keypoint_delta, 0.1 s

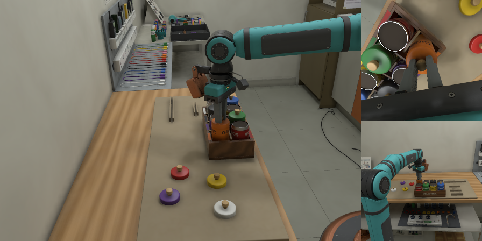R 101 473 904, 0 100 -1, -60 -1 -80, 16. Camera 1466, -2 47 88, 100 5 0

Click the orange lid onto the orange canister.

R500511499490500488509500514
